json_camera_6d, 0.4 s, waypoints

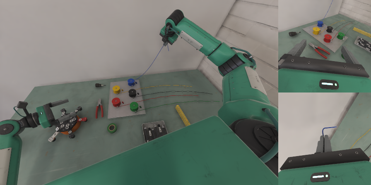R 196 -365 698, 5 6 100, 72 69 -8, 1. L -389 83 519, 69 -32 65, 70 55 -47, 110. Base. Head -20 50. Camera 642, 0 -64 -77
{"right": {"position": [0.196, -0.365, 0.698], "rotation": [0.697, -0.717, 0.009, 0.715, 0.694, -0.079], "gripper": 0.001}, "left": {"position": [-0.389, 0.083, 0.519], "rotation": [0.209, -0.776, -0.595, 0.695, 0.545, -0.468], "gripper": 0.110}, "base": [0.000, 0.000, 0.000], "head": [-0.345, 0.874]}

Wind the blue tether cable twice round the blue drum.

{"right": {"position": [0.180, -0.382, 0.685], "rotation": [0.664, -0.747, 0.026, 0.748, 0.664, -0.020], "gripper": 0.000}, "left": {"position": [-0.389, 0.083, 0.520], "rotation": [0.208, -0.777, -0.594, 0.695, 0.545, -0.468], "gripper": 0.110}, "base": [0.000, 0.000, 0.000], "head": [-0.343, 0.875]}
